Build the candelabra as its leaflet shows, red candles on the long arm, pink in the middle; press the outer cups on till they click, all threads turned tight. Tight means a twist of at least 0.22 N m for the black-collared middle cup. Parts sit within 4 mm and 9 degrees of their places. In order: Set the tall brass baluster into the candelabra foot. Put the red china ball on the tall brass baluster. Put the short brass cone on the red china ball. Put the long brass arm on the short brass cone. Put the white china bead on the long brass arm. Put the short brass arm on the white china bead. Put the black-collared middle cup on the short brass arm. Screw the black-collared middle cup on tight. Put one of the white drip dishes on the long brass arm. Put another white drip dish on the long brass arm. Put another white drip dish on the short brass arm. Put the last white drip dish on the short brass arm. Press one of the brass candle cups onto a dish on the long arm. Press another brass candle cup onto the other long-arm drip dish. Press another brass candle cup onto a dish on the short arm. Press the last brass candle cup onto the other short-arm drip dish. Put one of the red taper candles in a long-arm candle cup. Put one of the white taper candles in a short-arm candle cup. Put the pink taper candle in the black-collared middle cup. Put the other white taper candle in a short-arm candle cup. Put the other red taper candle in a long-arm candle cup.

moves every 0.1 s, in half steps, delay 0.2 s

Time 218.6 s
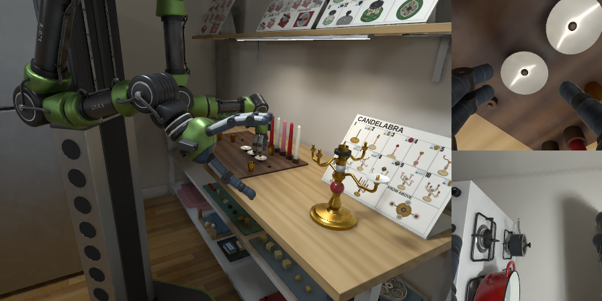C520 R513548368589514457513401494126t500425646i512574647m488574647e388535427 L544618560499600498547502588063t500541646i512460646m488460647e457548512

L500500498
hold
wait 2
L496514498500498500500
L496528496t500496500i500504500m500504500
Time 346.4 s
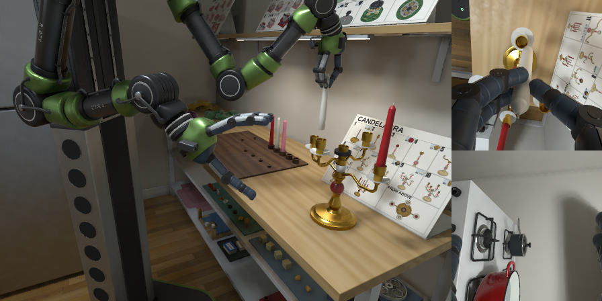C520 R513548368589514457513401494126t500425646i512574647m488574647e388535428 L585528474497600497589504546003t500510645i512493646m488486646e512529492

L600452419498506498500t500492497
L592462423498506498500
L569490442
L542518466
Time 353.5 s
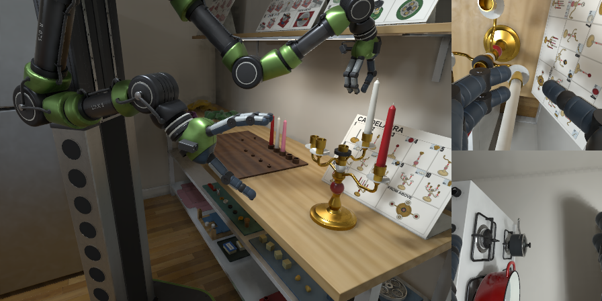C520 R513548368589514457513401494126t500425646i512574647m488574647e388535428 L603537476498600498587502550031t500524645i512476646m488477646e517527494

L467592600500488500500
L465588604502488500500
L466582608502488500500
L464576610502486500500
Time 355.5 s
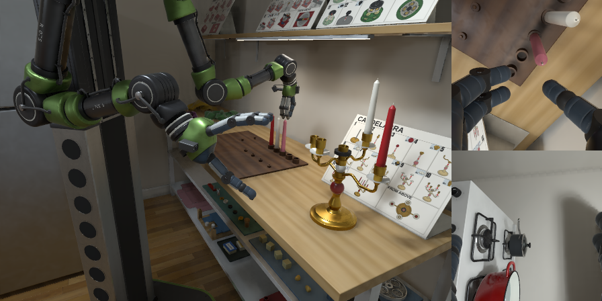C520 R513548368589514457513401494126t500425646i512574647m488574647e388535427 L573579576499600499559501581031t500524645i512476646m488477646e487543527

hold
hold
hold
hold
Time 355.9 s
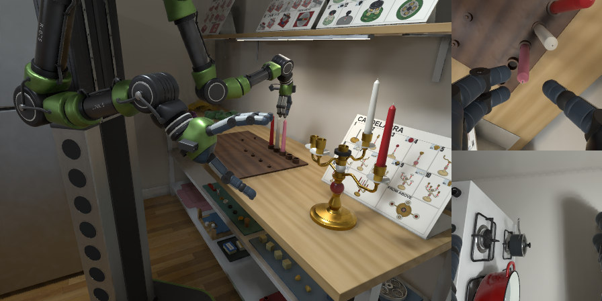C520 R513548368589514457513401494126t500425646i512574647m488574647e388535427 L572579580499600500557500582031t500524645i512476646m488477646e487543527

L498498498
L498498496
hold
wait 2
L500510494
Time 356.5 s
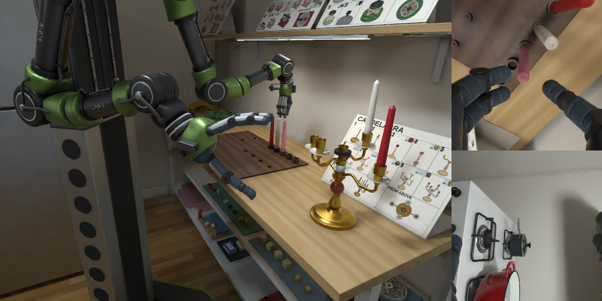C520 R513548368589514457513401494126t500425646i512574647m488574647e388535427 L572579580499600500557500582031t500524645i512476646m488477646e487543527

L502524492500502498500
L502536492
L500542494
L498542496
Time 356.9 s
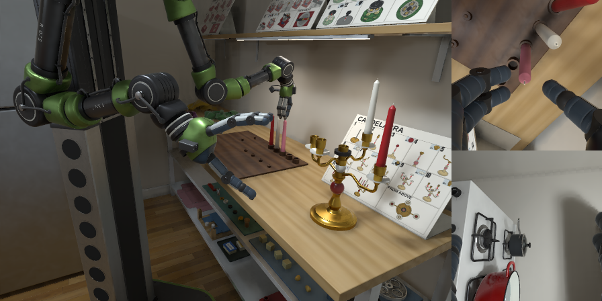C520 R513548368589514457513401494126t500425646i512574647m488574647e388535427 L573582579500600500558500582031t500524645i512476646m488477646e487543527

L498544498t500497500i500504500m500504500
L498540500t500496500
L498538500t500496500i500504500m500505500
L498524498t500496500i500504500m500505500
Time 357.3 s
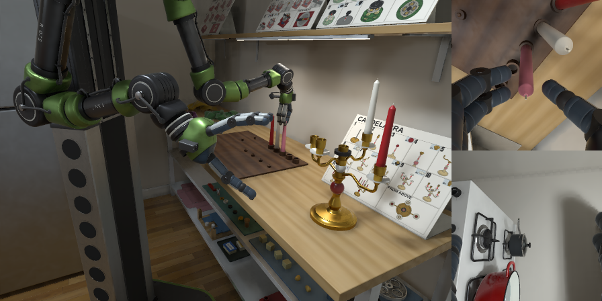C520 R513548368589514457513401494126t500425646i512574647m488574647e388535427 L573590579500600500558500582026t500522645i512479646m488479646e486544526

L498512498t500496500i500504500m500505500
Lt500496500i500504500m500505500
Lt500496500i500504500m500505500
Lt500496500i500504500m500505500
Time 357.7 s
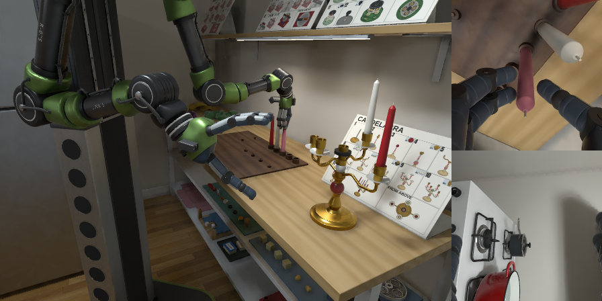C520 R513548368589514457513401494126t500425646i512574647m488574647e388535427 L573593579500600500558500582017t500518645i512483646m488484646e485544526

Lt500496500i500504500m500505500
Lt500496500i500504500m500505500
Lt500501500i500504500m500500499
Li500504500m500500499
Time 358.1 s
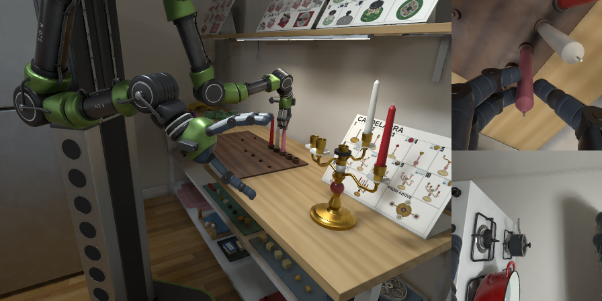C520 R513548368589514457513401494126t500425646i512574647m488574647e388535427 L573593578500600500558500582009t500514645i512487646m488488647e485544526

Li500505500
Li500502500
L498496500t500496499i500501499m500502500
L498488500t500493498i500502499m500504499
L498478500t500494498i500501499m500503499
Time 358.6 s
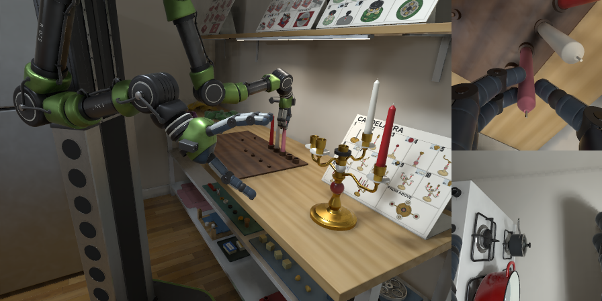C520 R513548368589514457513401494126t500425646i512574647m488574647e388535427 L573593578500600500558500582009t500516645i512491647m488488646e485544526

L498470498i500503499m500503499
L498466498t500495498i500504498m500504498
L498464498m500505498
L498468498t500495498i500505498
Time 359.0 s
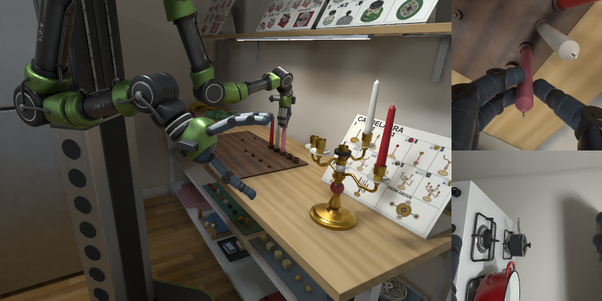C520 R513548368589514457513401494126t500425646i512574647m488574647e388535427 L573590579500600500558500582007t500513645i512490647m488489646e485544526

L498476500t500494498m500505498
hold
hold
Lm500506498
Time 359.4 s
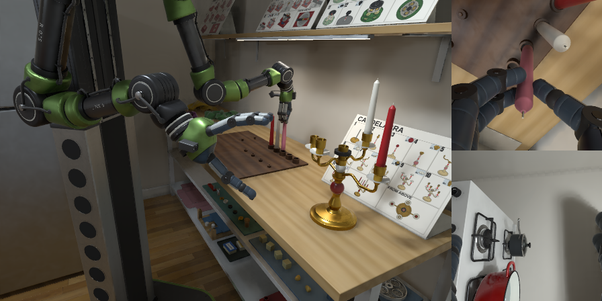C520 R513548368589514457513401494126t500425646i512574647m488574647e388535427 L573585578500600500558500582006t500513645i512491646m488489646e486544526

hold
Lt500494498i500505498
L497492488500502500500
L501482472500506500500t500493498
L503468446500512500500
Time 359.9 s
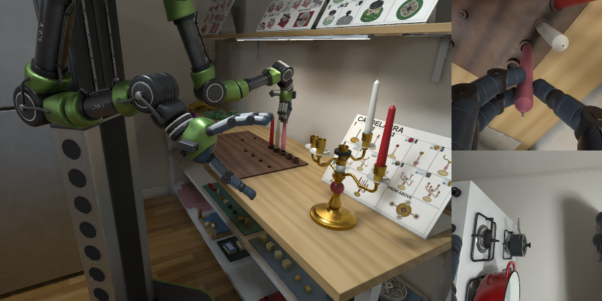C520 R513548368589514457513401494126t500425646i512574647m488574647e388535427 L573585578500600500558500582006t500513645i512491646m488489646e486544526

L506454422500518500500t500493497m500507497
L509442401500522500500
L510436389500524500500t500493497i500506498
L510434383498526500500m500508497
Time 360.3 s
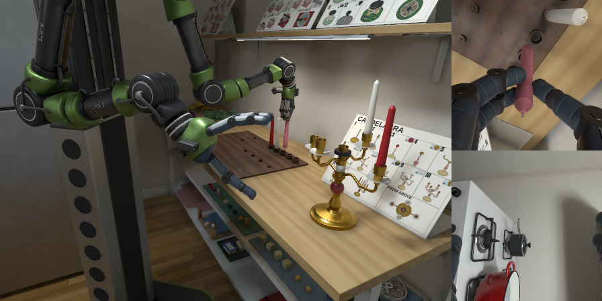C520 R513548368589514457513401494126t500425646i512574647m488574647e388535427 L574578567500600500565500576005t500513645i512491646m488489646e485544523

L510432383498526500500
L510432383498526500500
L512432383498526502500
L512432383498526502500
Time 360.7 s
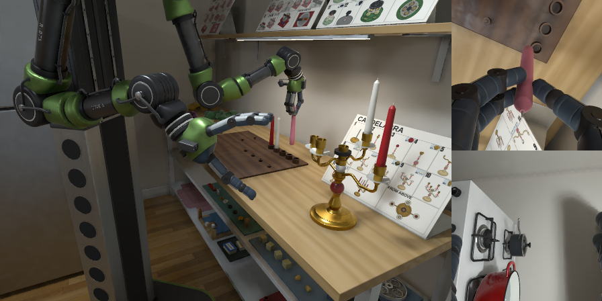C520 R513548368589514457513401494126t500425646i512574647m488574647e388535427 L576567547500600500576500565005t500513645i512491646m488489646e485545519

L512432383498526500500
L512432383498526500500
L512434383498526500500
L512432383498526500500
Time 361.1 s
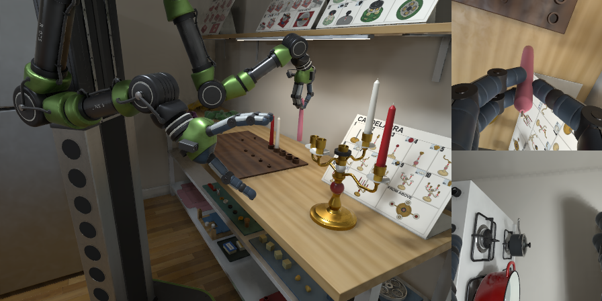C520 R513548368589514457513401494126t500425646i512574647m488574647e388535427 L579556527500600500585500553005t500513645i512491646m488489646e489544515

L510432383498526502500
L510432383498526502500
L512432383498526502500
L512434383498526500500
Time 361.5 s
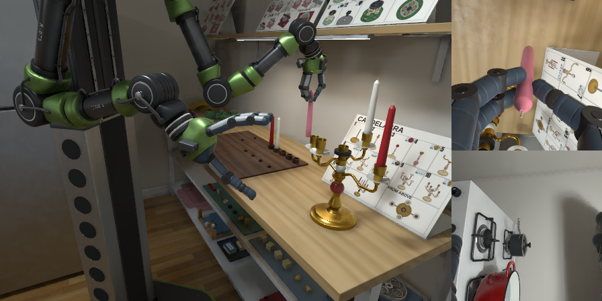C520 R513548368589514457513401494126t500425646i512574647m488574647e388535427 L581545507499600500592501539005t500513645i512491646m488489646e497541509

L512436383498526500500
L510442381498526500500
L512448377498524500500
L511462373498522500500
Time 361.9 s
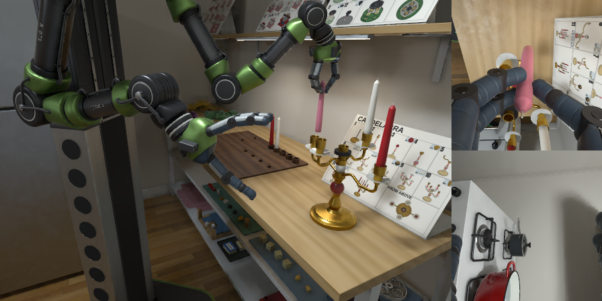C520 R513548368589514457513401494126t500425646i512574647m488574647e388535427 L584534487499600499597501524005t500513645i512491646m488489646e505536501

L513474369498522500500
L511488371498520500500
L511500373498518500500
L510508389498514500500
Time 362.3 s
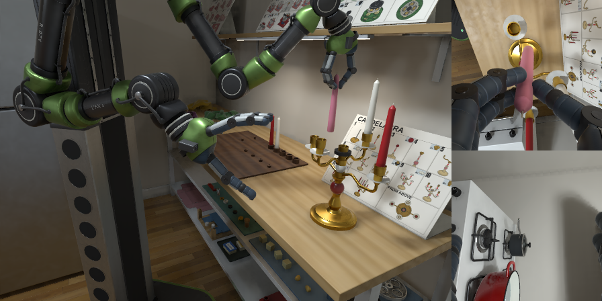C520 R513548368589514457513401494126t500425646i512574647m488574647e388535428 L586529465498600499599502511005t500513645i512491646m488489646e511530490

L507512413500510500500
L505510444
hold
L500500492498502498500
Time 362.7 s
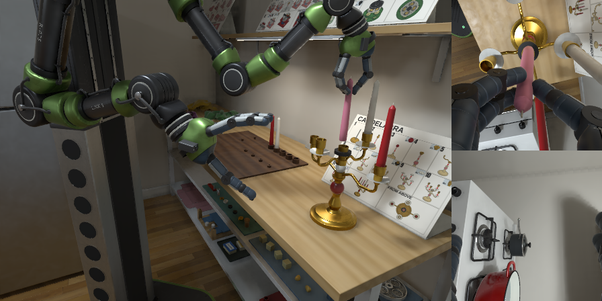C520 R513548368589514457513401494126t500425646i512574647m488574647e388535428 L588531448498600500600502505005t500513645i512491646m488489646e512527483

hold
hold
hold
hold
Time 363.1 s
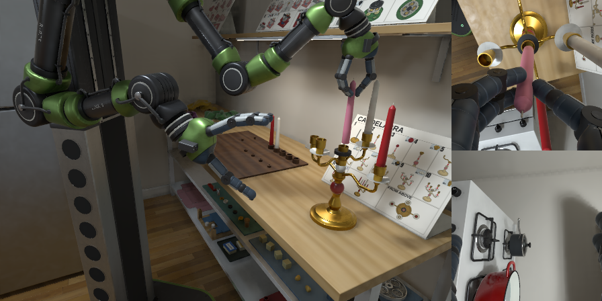C520 R513548368589514457513401494126t500425646i512574647m488574647e388535428 L588531447498600499600502504005t500513645i512491646m488489646e512526483

hold
L498500502
L498500504
hold
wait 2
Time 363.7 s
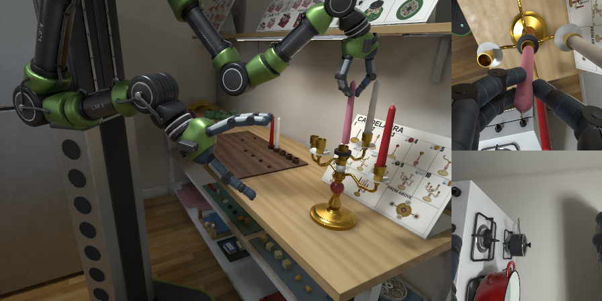C520 R513548368589514457513401494126t500425646i512574647m488574647e388535428 L588531447498600499600502504005t500513645i512491646m488489646e512527483

hold
L496502502500500502500
L496506504
L498510506
L498512506500500502500
L498514504
